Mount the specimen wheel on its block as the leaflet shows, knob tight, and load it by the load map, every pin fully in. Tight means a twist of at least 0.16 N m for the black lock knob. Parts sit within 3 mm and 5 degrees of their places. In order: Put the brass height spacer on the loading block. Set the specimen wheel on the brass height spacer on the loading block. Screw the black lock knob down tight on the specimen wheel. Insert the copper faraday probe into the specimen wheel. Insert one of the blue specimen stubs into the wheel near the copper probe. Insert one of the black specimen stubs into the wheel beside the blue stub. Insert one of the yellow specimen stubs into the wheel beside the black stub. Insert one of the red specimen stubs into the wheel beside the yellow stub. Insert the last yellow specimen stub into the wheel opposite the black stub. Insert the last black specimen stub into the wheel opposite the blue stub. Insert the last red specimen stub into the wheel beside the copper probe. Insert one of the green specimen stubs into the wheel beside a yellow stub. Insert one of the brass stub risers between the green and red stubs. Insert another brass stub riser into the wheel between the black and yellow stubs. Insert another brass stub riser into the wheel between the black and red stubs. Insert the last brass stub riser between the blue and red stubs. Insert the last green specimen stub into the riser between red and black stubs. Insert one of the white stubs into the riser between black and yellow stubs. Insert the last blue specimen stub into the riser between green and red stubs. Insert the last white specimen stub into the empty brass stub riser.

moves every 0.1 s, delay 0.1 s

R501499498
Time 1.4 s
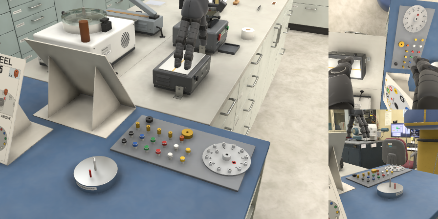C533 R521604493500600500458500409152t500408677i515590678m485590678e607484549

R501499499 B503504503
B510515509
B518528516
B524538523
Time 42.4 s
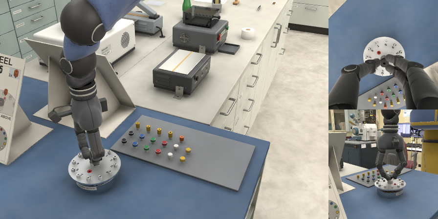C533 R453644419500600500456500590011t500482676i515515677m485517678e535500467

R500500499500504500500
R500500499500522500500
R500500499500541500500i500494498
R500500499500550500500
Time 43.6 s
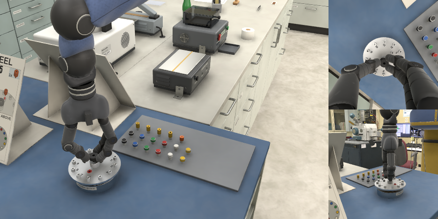C533 R452644419500600500596500527011t500482676i515515677m485517677e537520476

R501500499500552500500
R502500499500552500500e501518499
R502500499500552500500
R502500499500551500500
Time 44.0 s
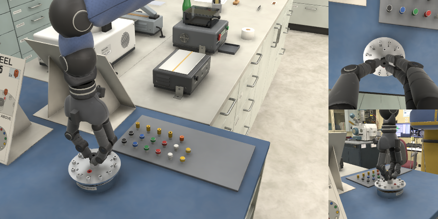C533 R452644420500600499588500453011t500482676i515515677m485517677e539528479

R502499499500551500500
R502500498501550500500
R502500498501550500500
R502500498500550500500
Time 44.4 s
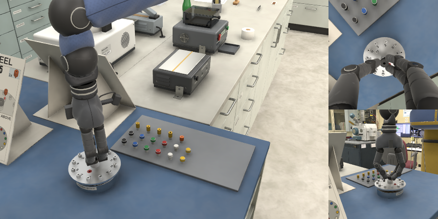C533 R453644420499600500533500405011t500482676i515515677m485517677e540535480

R502500498500550500500
R502500498500549500500e500511496
R501500498500548500500
R501499497500548500500e499506495
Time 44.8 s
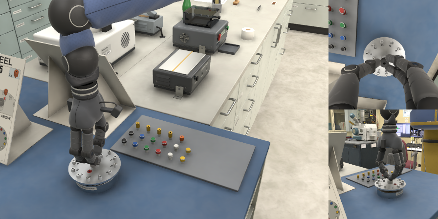C533 R453644420500600500462500408011t500482676i515515677m485517677e541541480

R501499497500548500500e499504495
R501500497500548500500e498501495
R501500497500548500500e498501495
R501499498500548500500e497502494
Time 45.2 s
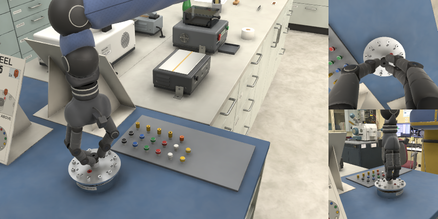C533 R454644419500600500407500462011t500482676i515515677m485516677e541542480

R500500498500548500500e497500494
R500500497500546500500
R500499498500530500500e498501495
R501500498500512500500
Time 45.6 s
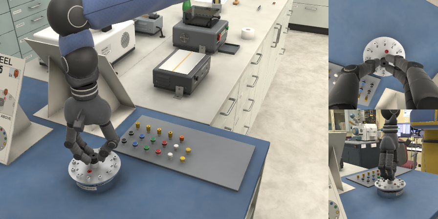C533 R454644419500600500402500519011t500482676i515514677m485516677e541542479

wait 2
Rt500509497i500496499m500493498
Rt500503499i500498499m500497499
Rt500499500i500501500m500501500
Rt500498500i500502500m500502500
Rt500497500i500503500m500503500
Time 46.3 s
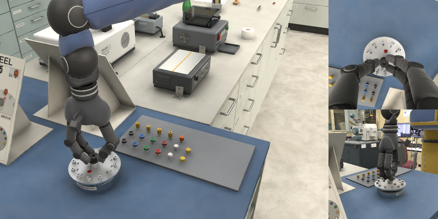C533 R454644419500600500403500524014t500480676i515515677m485518677e541542479

hold
Ri500502500
R501498499i500502500
R501498499500498500500i500503500
R501498499500482500500m500501500e496490496
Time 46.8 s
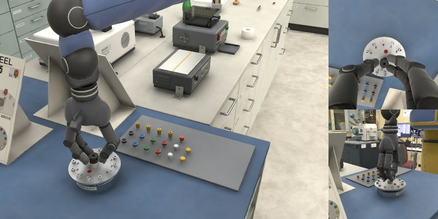C533 R454644419500600500403500523019t500478676i515519677m485520677e541542479

R501498499500463500500t500499500
R500498500500452500500
R501499500500450500500
R501498500500450500500e497484498
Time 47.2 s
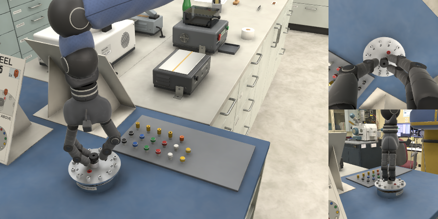C533 R454644419500600500402500479021t500477676i515521677m485521678e540537479

R501498500500450500500
R500499500500449500500
R500498500500448500500i500501501
R500498500500448500500
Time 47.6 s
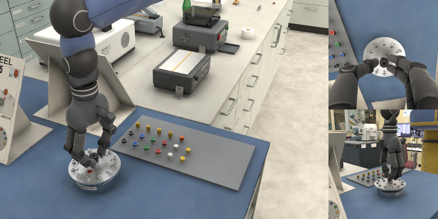C533 R454644420500600500442500418021t500477676i515521677m485521678e539531479

R500498500500448500500e497482494
R500499499500448500500
R499498499500448500500
R499499499500447500500
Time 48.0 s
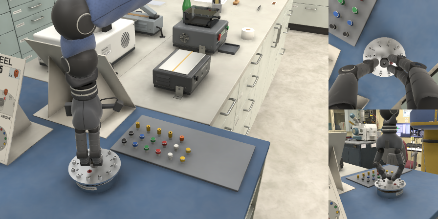C533 R453644420500600500515500401022t500477676i515522678m485521678e538523478

R499498499500447500500e496482489
R500498498499447500500
R499498497499447500500
R499498498500448500500
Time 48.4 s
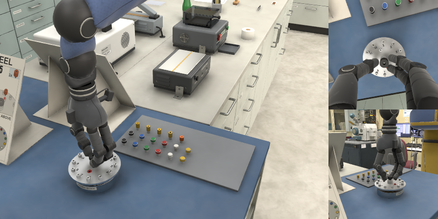C533 R453644420500600500580500440022t500477676i515522678m485521678e537515475

R500498497500448501500e496480485
R501498497500447501500
R501498498500447500500
R501499498500448500500
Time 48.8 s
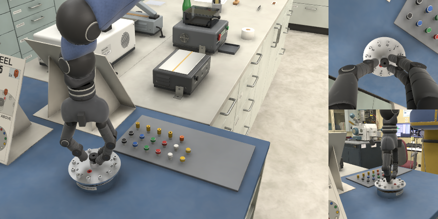C533 R452644419500600500598500522022t500477676i515522678m485521678e535503468

R501499497500448500500
R501498498500448500500
R502498497500447500500e497481477
R502498498499448500500m500501501
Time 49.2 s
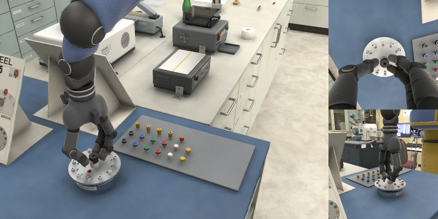C533 R452644419501600500563499578022t500477676i515522678m485521678e534497463

R502498498499448500500
R502499499500449500500
R502498498500449501500e498492483
R502498499500460500500e499499492
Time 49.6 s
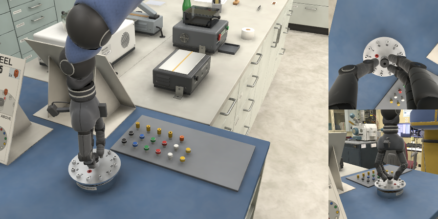C533 R453644418501600500491500600023t500477676i515522678m485522678e534488454

R502498499500481500500
R501499499500495500500
hold
hold
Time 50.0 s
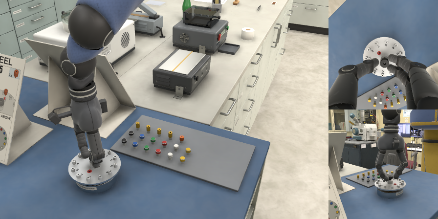C533 R453644418500600500456500590023t500477676i515522678m485522678e534486452

hold
Rt500505500i500494500m500494500
hold
Rt500505500i500494499m500494499
Rt500499500i500494500m500499499
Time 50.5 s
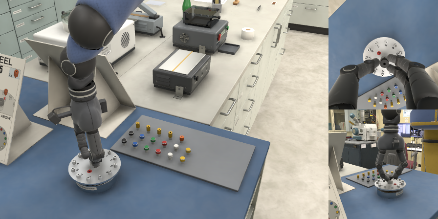C533 R453644418500600500456500590016t500480677i515518678m485520679e534486452

Rt500499500i500494500
Rt500505498i500498499m500495498
Rt500513496i500494497m500489497
Rt500516494i500492496m500487496
R501499498500511500500i500491496e499513508
R500499499500532500500m500487496
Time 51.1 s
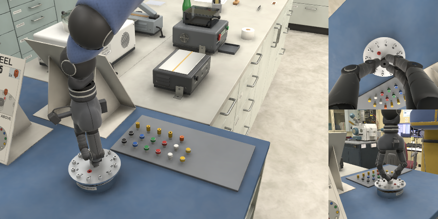C533 R453644418500600500458500591012t500483676i515514678m485518678e534487454

R499499500500547500500i500490496m500486495
R499499500500553500500t500515493i500488495m500484494
R500498500500553500500t500517493i500487495m500483494
R500499500500553500500t500518492i500487494m500482493
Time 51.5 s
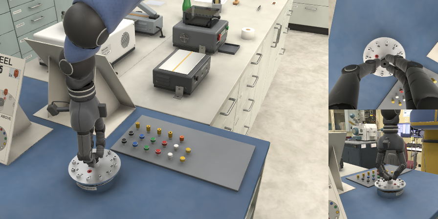C533 R452644419500600500514500599011t500483676i515514678m485518679e534494461

R500499500501553500500m500483494
R500498500501553500500
R501499500500552500500
R501499500500552500500
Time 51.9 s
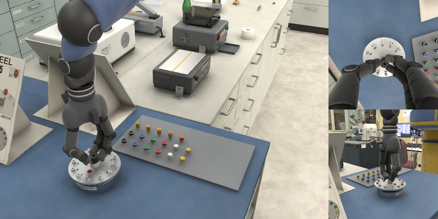C533 R452644419500600500579500561010t500483676i515514677m485518678e535504468

R501498500500552500500
R502499499501553500500e502524505
R502499499501553500500
R502499499500552500500
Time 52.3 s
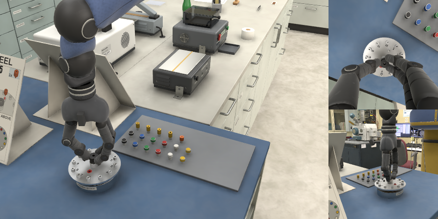C533 R452644420500600500599500489010t500483676i515514677m485517679e536513474

R502499499500553500500
R502499499500553500500e501520502
R502499498501552500500
R502498498501552500500
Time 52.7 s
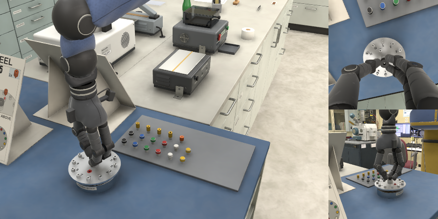C533 R453644420500600499563500423010t500483676i515514677m485517679e538522478

R502499498500552500500
R502499498500553500500
R502499498500553500500
R502499497500551500500e500515496
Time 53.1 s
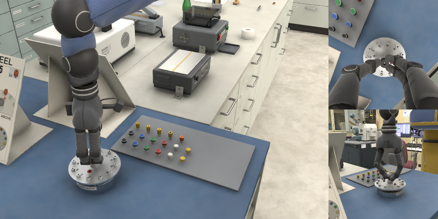C533 R453644420500600500491500400010t500483676i515514677m485517679e539530480

R501499497500550500500
R501498497501550500500
R501499497500551500500
R501499497500550500500
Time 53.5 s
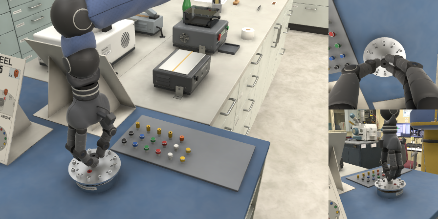C533 R454644420499600500421500439010t500483676i515514677m485517679e541538480

R500499497500550500500
R500499497500550499500e499510491
R500498497500545500500
R500499498501528500500
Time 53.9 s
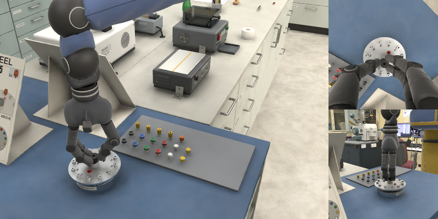C533 R454644419500600500400500499010t500483676i515514677m485517679e541542479

R501499499500510500500
hold
hold
Rt500513495i500491497m500488496
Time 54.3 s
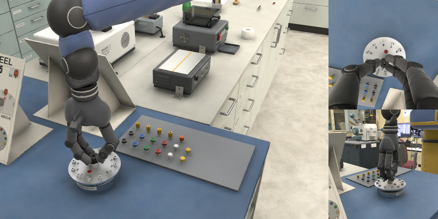C533 R454645419500600500403500524010t500483676i515514677m485517679e542543479

Rt500504499i500497499m500496499
Rt500499500i500501500m500501500
Rt500498500i500502500m500502500
Rt500497500i500503500m500503500
Rt500497500i500503500m500503500
Ri500503500m500503500
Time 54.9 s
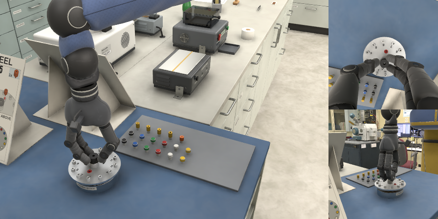C533 R454645419500600500403500523017t500479677i515517678m485520679e542543479

R501498498i500502499
Rt500500499e498497496
Ri500501500
R501499499500496500500i500502501e497493497
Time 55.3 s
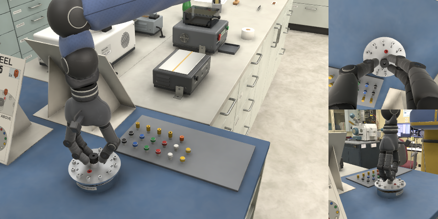C533 R454644419500600500403500523021t500478676i515519677m485523679e541543479

R501499499500478500500t500499500m500499499e496489497
R500498500500460500500
R501498500500451500500i500501500
R502498501500450500500
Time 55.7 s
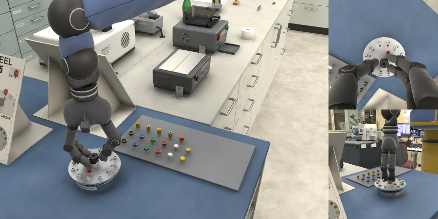C533 R454645419500600500401500484021t500477676i515521678m485522678e541538479

R500498501500450500500e497486497
R500498500500450500500
R500499499500449500500
R500498500500448500500e496484495
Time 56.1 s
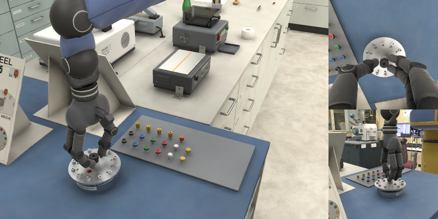C533 R454645420500600500437500422022t500477676i515521678m485522678e540532479

R500498500500447500500
R499497500500447500500
R500499500500447500500
R499499499499448500500e495484491
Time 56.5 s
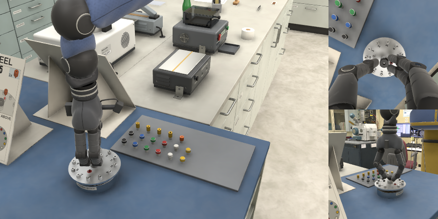C533 R453644420500600500510500400022t500477676i515521678m485522678e538525478

R499499499500448500500
R499497498500447500500
R500498498500448500500
R499498498500448500500e495481486
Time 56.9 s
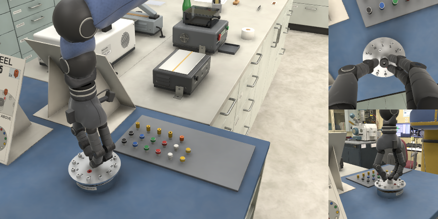C533 R453645420500600500576500435022t500477676i515521678m485522678e537517475

R500499498500447500500
R500498498500448500500
R500496498499448500500
R501499498499448500500e496480483
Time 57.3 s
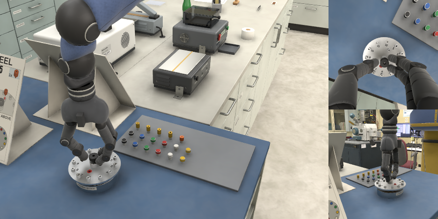C533 R452644420500600500600500506022t500477676i515521678m485522678e536508471

R501499497500448501500
R500498496500447501500
R503500497500447500500
R502497498500447500500
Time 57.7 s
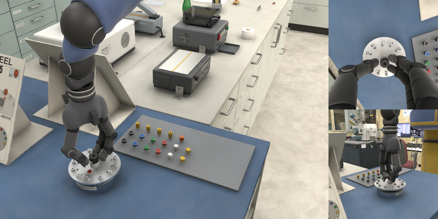C533 R452645419500600500567500574022t500477676i515521678m485522678e534498464

R502498499500448500500
R502498498499448500500
R502498498499449500500
R502498498500451500500e499493486
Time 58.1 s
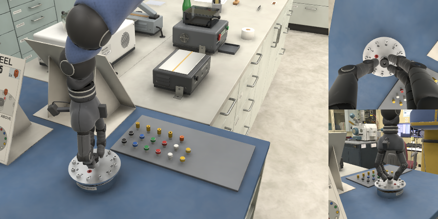C533 R453644419501600500496500600022t500477676i515521678m485522678e534490456

R502499499500465500500
R501499499500484500500
R501499499
hold
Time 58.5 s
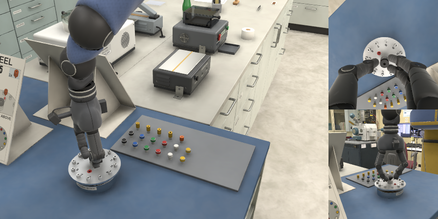C533 R453644418501600500456500590022t500477676i515521678m485522678e534486452

hold
Ri500499500m500499500
Rt500504500i500496500m500495500
hold
Ri500495500m500499500
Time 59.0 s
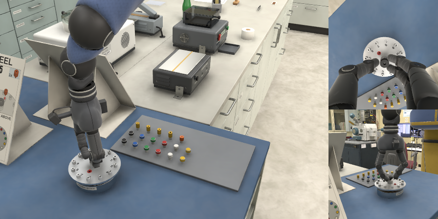C533 R453644418501600500457500590018t500479676i515519678m485520678e534486452

Ri500495500
Rt500499500i500495500
Rt500504499i500497499m500495499
Rt500511496i500493497m500489497
hold
R500499498500515500500t500512495i500492496m500489496e500516513
R500499499500536500500
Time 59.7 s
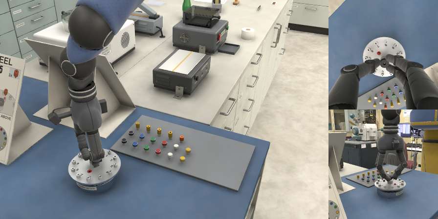C533 R453645418501600500457500590012t500482676i515515678m485518678e534486452

R500499500500550500500t500513495i500491496m500487495
R499499500500553500500t500514494i500490496m500486495
R500498499500553500500t500516493i500489495m500485494
R500498499501553500500
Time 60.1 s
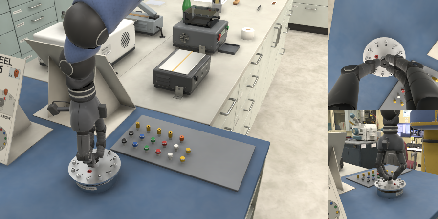C533 R452645419500600500517500599011t500482676i515514677m485518678e534495461

R500499500501553500500
R500498500500553500500i500489496
R501498500500552500500
R501499500500553500500
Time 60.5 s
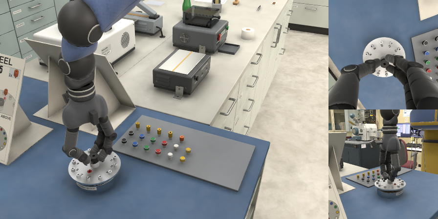C533 R452645419500600500581500559011t500482676i515514677m485518678e535504469

R501498500501553500500
R502498499501553500500e501522504
R502499499500552500500
R502498499500552500500
